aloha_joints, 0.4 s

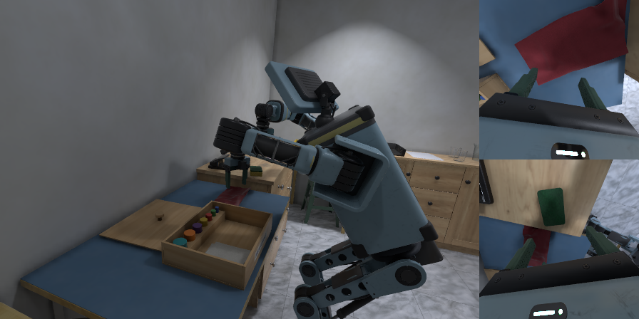R joints 152 49 -99 117 111 -93 130, 443 -214 199, 0 -1 -100, -90 -44 0, 100. L joints 139 16 -104 99 103 -78 47, 484 24 88, 0 0 -100, -53 -85 0, 80. Torso joints 299. Base. Camera 141 978 462, 32 -91 -25, -94 -34 5
[2.420, 0.284, -1.811, 1.724, 1.791, -1.368, 0.827, 0.73, 2.653, 0.851, -1.735, 2.038, 1.942, -1.623, 2.277, 0.91, 0.299, 0.000, 0.000, 0.000]

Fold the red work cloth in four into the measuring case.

[2.428, 0.227, -1.813, 1.658, 1.811, -1.363, 1.114, 0.73, 2.654, 0.856, -1.733, 2.040, 1.944, -1.628, 2.267, 0.91, 0.300, 0.000, 0.000, 0.000]
